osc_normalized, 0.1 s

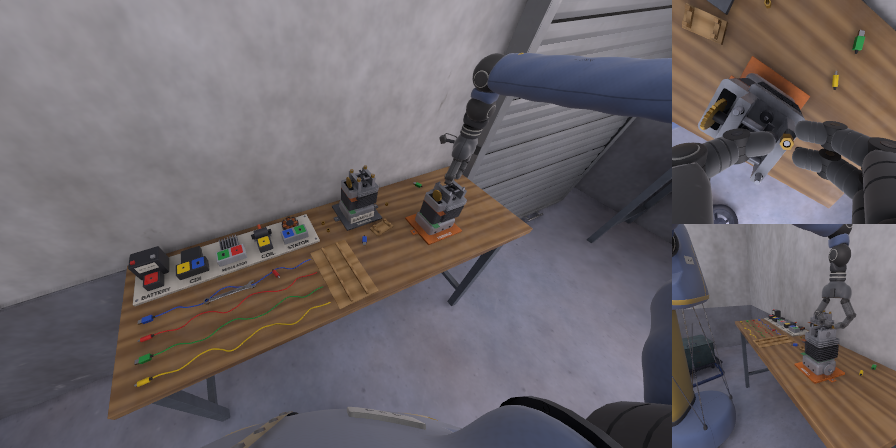R 864 -488 211, 0 0 -100, 78 -63 0, 18, tips 0 -20 159, 15 20 160, -15 20 160. Base. Head -4 47. Camera 137 -13 795, 67 -4 -74, -6 -100 0

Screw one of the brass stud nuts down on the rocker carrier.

[-0.002, -0.006, 0.005, 0.001, 0.000, 0.284, 0.76, 0.000, 0.000, 0.000, 0.000, -0.006, -0.002, 0.000, 0.000, 0.000, 0.000, 0.000, 0.000, 0.000, 0.000]
